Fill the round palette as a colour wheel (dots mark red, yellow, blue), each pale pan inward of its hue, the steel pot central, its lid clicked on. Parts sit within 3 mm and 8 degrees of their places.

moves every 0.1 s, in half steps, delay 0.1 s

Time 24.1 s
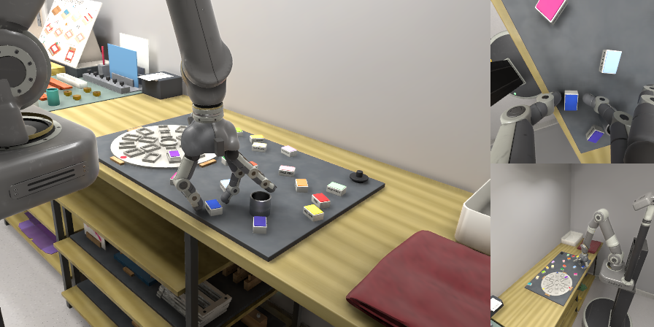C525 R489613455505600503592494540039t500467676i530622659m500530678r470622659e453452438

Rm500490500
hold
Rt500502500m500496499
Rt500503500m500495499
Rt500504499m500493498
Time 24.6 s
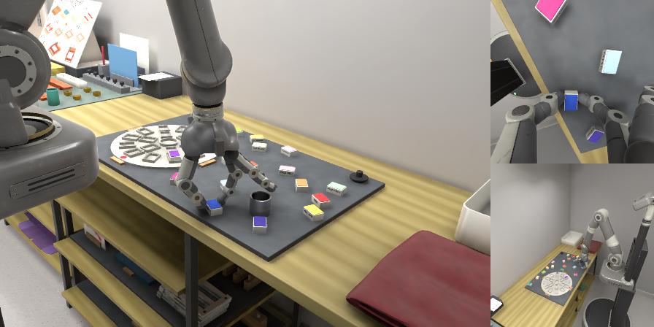C525 R489613455505600503592494540023t500474676i530623658m500520679r470623658e453452438

Rt500505499m500491498
Rt500506498m500490497
Rm500490497
Rt500507497m500489496
hold
R500498500
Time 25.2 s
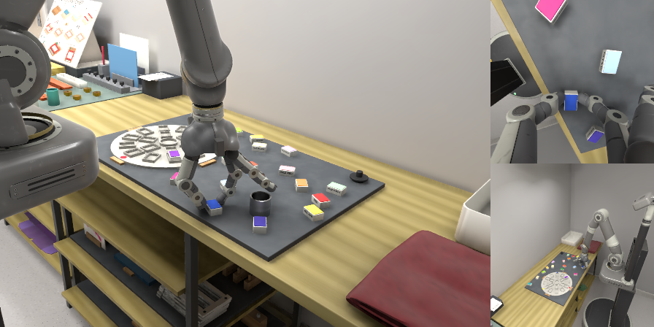C525 R489613455505600503592494540021t500475676i530623658m500519679r470623658e453452438

R500486500
R499474503
R499464512500494500500
R497460523500488500500
R494462544500482500500
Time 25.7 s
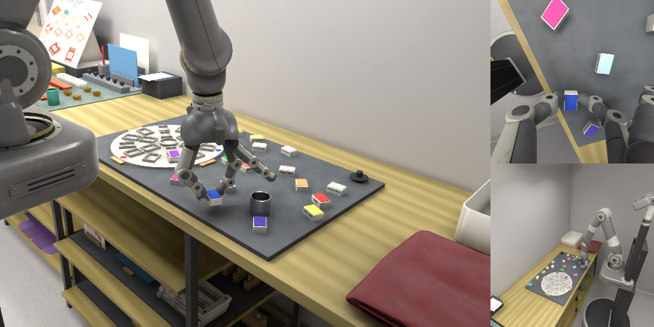C525 R489605457505600503590494544021t500475676i530624658m500519679r470624658e446448435

R490470566500474500500
R489480584500470500500
R488486595500470500500
R486492602500470500500
R484496606500468500500
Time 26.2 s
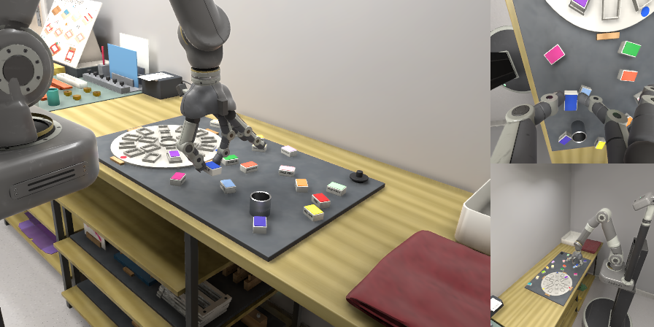C525 R486600481504600504574494567021t500475676i530624658m500519679r470624658e442449441

R486500607500468500500
R485500605500470500500
R485500605502470499500
R485502605502470499500
R486508602503468501500
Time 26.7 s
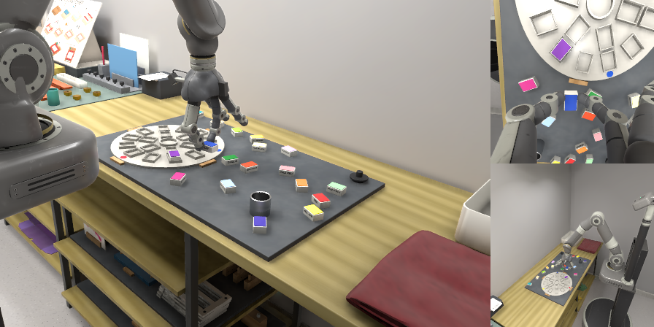C525 R481600511503600504551494586021t500475676i530624658m500519679r470624658e443456454

R488512595503468501500
R489518579502470499500
R491522563502474499500
R495520542502480499500
R497516523502486499500
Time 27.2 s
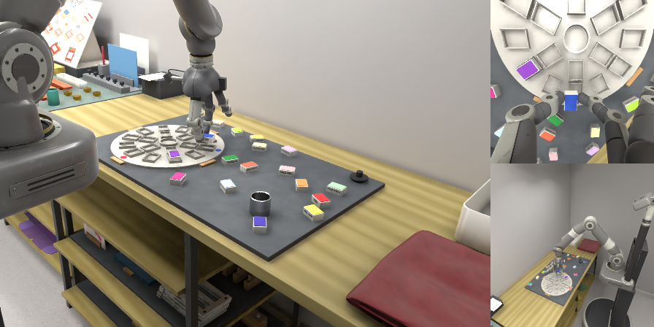C525 R478605531502600505526495596021t500475676i530624658m500519679r470624658e447465466

R498508510
hold
R502500499
hold
hold
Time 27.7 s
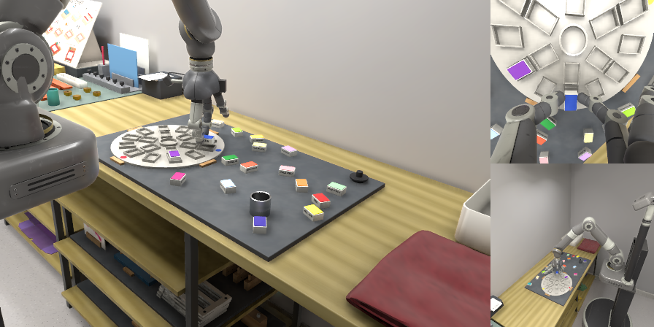C525 R478606533502600506524494597021t500475676i530624658m500519679r470624658e448466466

R502508499
R503516501
R503518501
R500514500
R499510498500502500500
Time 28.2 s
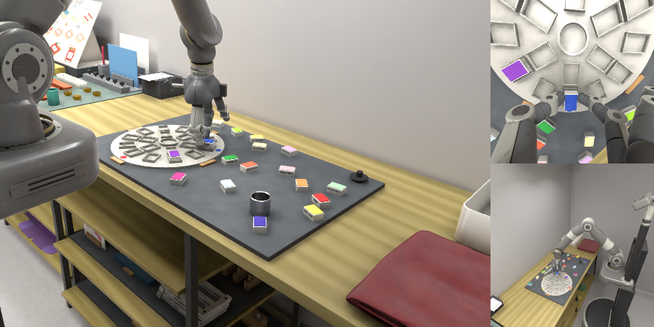C525 R478610533502600506524494597021t500475676i530624658m500519679r470624658e449468468

R500508500
R502506499
hold
hold
R502500499t500501500i500503497m500499500r500503497
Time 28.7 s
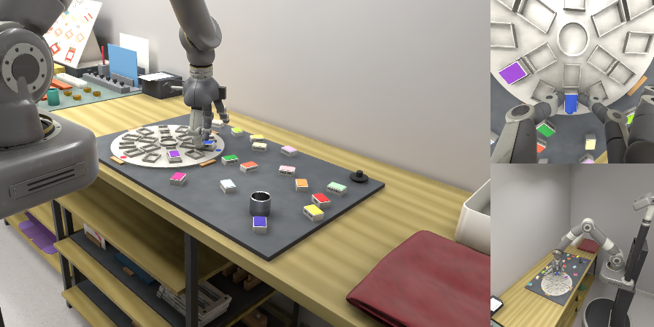C525 R478611533502600506525494597021t500475676i530624658m500519678r470624658e449468469

R500500500t500501500i500501499m500499500r500501499
Rt500499500i500501500m500501500r500501500
R500498500t500498500m500501500
R500494500t500497500i500501499m500503500r500501499
R500488500t500496500i500500501m500504500r500500501
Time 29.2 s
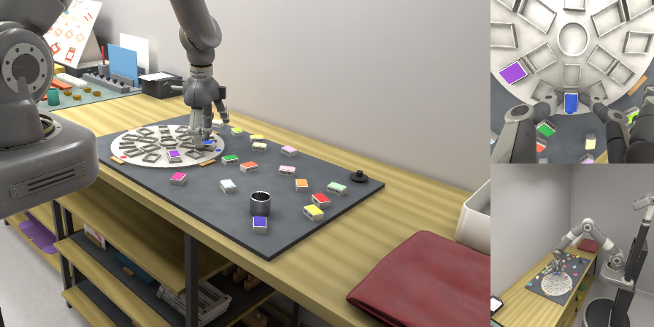C525 R478610533502600506525494597026t500472676i530624658m500522679r470624658e449468468

R505476496500502500500t500493500i500501500m500509499r500501500
R512466488500508500500t500496500
R528466470499514503500i500501499r500501499
R544468456499520503500
R558476444501524502500
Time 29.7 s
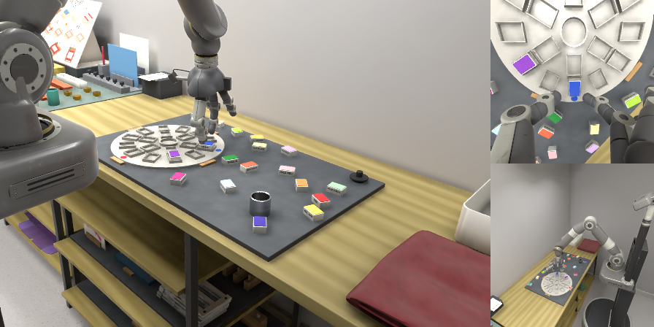C525 R484602527502600506535494594039t500467676i530625657m500530678r470625657e449463462

R567484433501526502500
R572492426500526500500
R575496427500526500500
R575500427499526503500
R575500427501526502500
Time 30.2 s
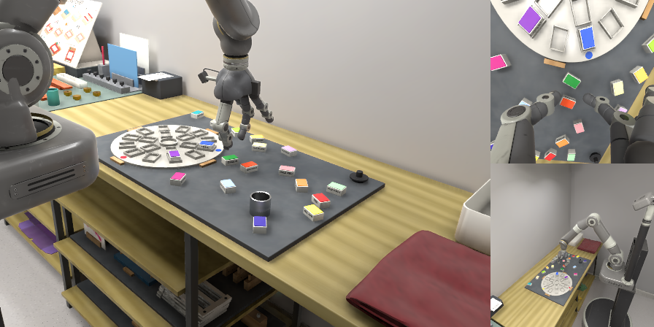C525 R504600507502600506557494582040t500467676i530625657m500530678r470625657e456460453

R575500427500526500500
R574498425500526500500
R572500426500526500500
R574502425500526500500
R575502427500526500500
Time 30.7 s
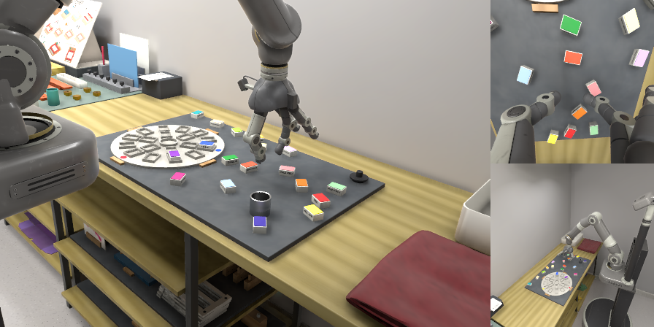C525 R525600486503600506576494565040t500467676i530625657m500530678r470625657e464461445

R575504427500526500500
R571508429500526500500
R565512434502526499500
R554520445502524499500e532522492
R546524455500522500500
